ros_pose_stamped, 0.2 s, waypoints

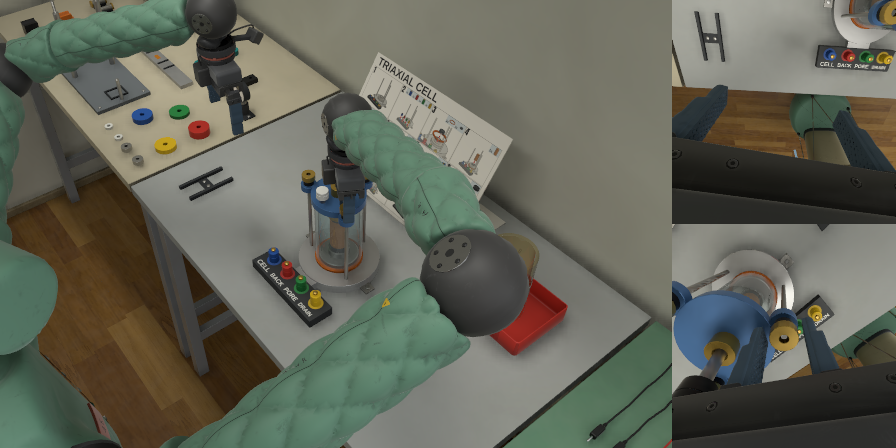R 726 57 225, 0 0 -100, -54 -84 1, 37. L 648 325 341, 0 0 -100, -22 -98 0, 110. Base. Camera 82 -666 1151, 46 54 -71, 76 -65 -1
right_pose: {position: {x: 0.7262, y: 0.0574, z: 0.2254}, orientation: {x: 0.959, y: -0.284, z: -0.001, w: 0.003}}
right_gripper: {position: 0.0368}
left_pose: {position: {x: 0.6483, y: 0.3248, z: 0.3411}, orientation: {x: 0.994, y: -0.111, z: 0.000, w: 0.001}}
left_gripper: {position: 0.1097}
base: {forward: 0.0000, left: 0.0000, turn_left: 0.000}

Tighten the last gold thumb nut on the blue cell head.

right_pose: {position: {x: 0.7259, y: 0.0574, z: 0.2255}, orientation: {x: 0.999, y: -0.047, z: 0.000, w: 0.003}}
left_pose: {position: {x: 0.6477, y: 0.3247, z: 0.3413}, orientation: {x: 0.994, y: -0.111, z: 0.002, w: 0.000}}
base: {forward: 0.0000, left: 0.0000, turn_left: 0.001}
